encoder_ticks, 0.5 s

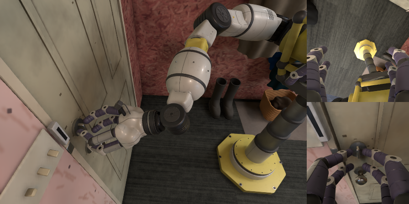R joints 108 5 -128 58 -131 71 19, 1140 -276 1076, 79 -53 -31, -58 -81 -8, 29, tips 29 -27 234, 29 27 235, -29 27 235, -29 -27 235. L joints 144 27 -104 108 -41 89 -28, 455 111 1231, 0 0 -100, -21 -98 0, 202, tips 29 117 235, 29 -117 234, -29 -117 234, -29 117 234. Torso joints 556. Camera 1077 154 1620, -30 -60 -74, -88 48 -3
3277,2107,593,2713,555,2851,2261,29,29,-27,234,29,27,235,-29,27,235,-29,-27,235,3690,2359,863,3280,1579,3059,1730,202,29,117,235,29,-117,234,-29,-117,234,-29,117,234,556

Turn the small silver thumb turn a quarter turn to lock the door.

3269,2105,588,2709,544,2848,2273,29,29,-27,234,29,28,235,-29,28,235,-29,-27,235,3690,2359,863,3280,1579,3059,1730,202,29,117,235,29,-117,234,-29,-117,234,-29,117,234,556
